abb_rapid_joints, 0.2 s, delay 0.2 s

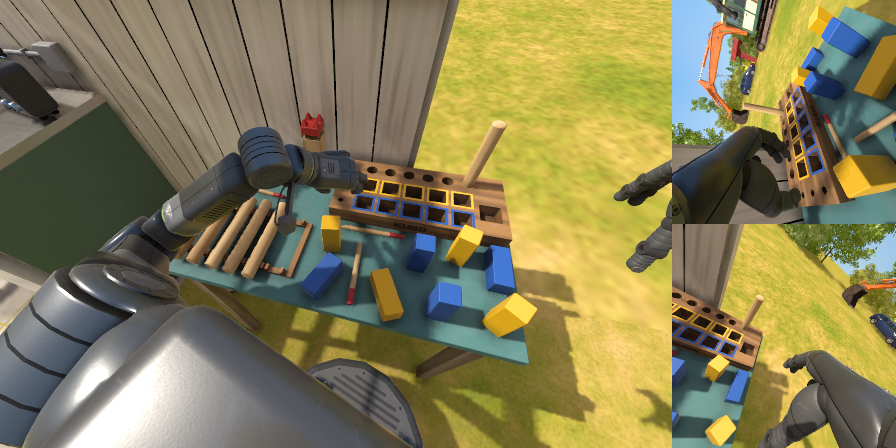R joints 84 46 -51 124 65 -108 63, 438 -183 333, 0 0 -100, 100 0 0, 96, tips 15 -12 123, 23 106 124, 6 106 125, -10 40 67, -21 39 60. L joints 21 53 -12 135 48 -73 -21, 435 247 192, 48 25 -84, -54 84 -6, 44, tips 15 -17 124, 23 -76 125, 6 -76 126, -10 -40 66, -21 -39 60. Torso joints 261. Base. Head 31 50. Camera 90 40 602, 50 33 -80, 51 -86 -3
T_ROB_R: MoveAbsJ [84.1,46.2,-50.6,124.1,65.3,-107.9,63.1], vmax, fine, tool0;
T_ROB_R: g_MoveTo 96.0;
T_ROB_R: Set_thumb [15.1,-12.3,123.0];
T_ROB_R: Set_index [23.2,105.5,124.3];
T_ROB_R: Set_middle [6.1,106.3,125.3];
T_ROB_R: Set_ring [-9.9,39.6,66.6];
T_ROB_R: Set_little [-21.4,38.8,59.9];
T_ROB_L: MoveAbsJ [20.6,52.8,-11.6,135.4,48.3,-73.4,-21.4], vmax, fine, tool0;
T_ROB_L: g_MoveTo 44.2;
T_ROB_L: Set_thumb [15.2,-17.1,124.4];
T_ROB_L: Set_index [23.4,-76.4,125.2];
T_ROB_L: Set_middle [5.9,-76.3,125.7];
T_ROB_L: Set_ring [-9.7,-39.9,66.3];
T_ROB_L: Set_little [-21.1,-39.4,59.5];
Set_torso [261.4];
Set_base [0.0,0.0,0.0];
Set_head [30.6,50.2];

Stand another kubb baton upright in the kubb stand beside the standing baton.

T_ROB_R: MoveAbsJ [84.2,46.2,-50.6,124.1,65.3,-107.9,63.1], vmax, fine, tool0;
T_ROB_R: Set_thumb [14.9,-12.0,123.1];
T_ROB_R: Set_index [22.6,105.6,124.2];
T_ROB_R: Set_middle [5.4,106.3,125.3];
T_ROB_R: Set_ring [-10.3,39.9,66.6];
T_ROB_R: Set_little [-21.2,38.8,59.8];
T_ROB_L: MoveAbsJ [-12.3,59.5,15.3,136.8,62.7,-64.7,-39.1], vmax, fine, tool0;
T_ROB_L: g_MoveTo 44.4;
T_ROB_L: Set_thumb [15.3,-17.2,124.4];
T_ROB_L: Set_index [23.4,-76.9,125.2];
T_ROB_L: Set_middle [5.8,-76.3,125.7];
T_ROB_L: Set_ring [-9.8,-39.8,66.3];
T_ROB_L: Set_little [-20.8,-39.5,59.6];
Set_base [0.1,0.0,0.0];
